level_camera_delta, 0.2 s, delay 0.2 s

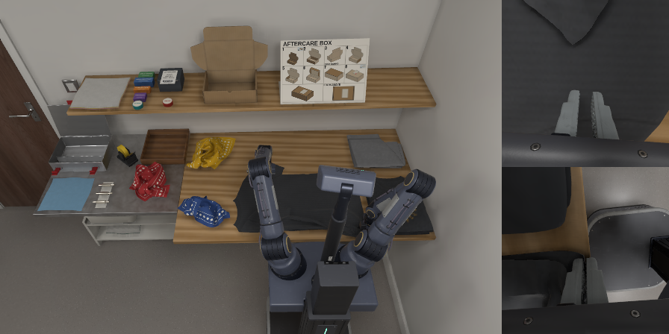R 525 1633 956, 0 100 -3, -2 -3 -100, 3. L 28 1588 1278, 0 100 -9, -100 0 2, 13. Base. Camera 2449, -2 75 66, 100 3 0

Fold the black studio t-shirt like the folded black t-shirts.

R497485483480500500499 L500500500 B500500500
